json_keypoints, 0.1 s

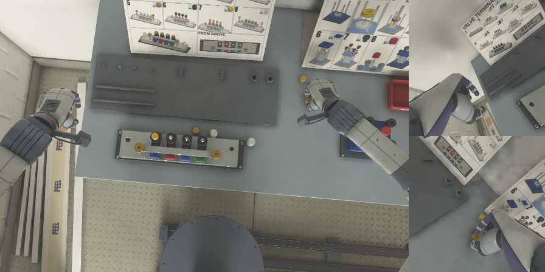R 636 -226 15, 0 -1 -100, 96 26 0, 4, tips 15 33 124, 15 62 125, 6 44 70, -10 40 62, -21 40 56. L 495 417 193, 0 0 -100, -100 0 0, 16, tips 15 -25 124, 15 -68 125, 6 -44 75, -10 -41 66, -21 -39 60. Camera 325 86 1078, 16 0 -99, 9 -100 1
{"right": {"points": [635.2, -225.9, 135.0, 623.9, -229.7, 15.0, 647.4, -223.3, 15.0], "thumb": [15.0, 33.2, 124.1], "index": [15.5, 61.5, 125.3], "middle": [6.3, 43.7, 70.3], "ring": [-9.8, 40.1, 62.1], "little": [-20.8, 39.7, 55.8]}, "left": {"points": [495.1, 416.5, 313.5, 477.2, 417.0, 193.5, 512.9, 417.0, 193.5], "thumb": [14.9, -25.0, 123.8], "index": [15.3, -67.8, 125.3], "middle": [6.1, -43.9, 74.5], "ring": [-9.8, -40.6, 66.3], "little": [-21.4, -38.7, 59.8]}}

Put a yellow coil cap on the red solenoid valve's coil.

{"right": {"points": [635.4, -225.9, 134.6, 626.1, -229.2, 14.6, 645.4, -223.9, 14.6], "thumb": [15.1, 38.6, 122.9], "index": [15.6, 57.4, 124.0], "middle": [6.3, 43.7, 67.3], "ring": [-9.8, 40.1, 59.1], "little": [-20.0, 39.1, 54.4]}, "left": {"points": [495.3, 416.5, 313.4, 477.3, 417.0, 193.4, 513.2, 417.0, 193.4], "thumb": [15.1, -25.3, 123.9], "index": [15.2, -67.9, 125.2], "middle": [6.0, -43.9, 74.5], "ring": [-9.8, -40.6, 65.8], "little": [-21.2, -38.6, 59.8]}}
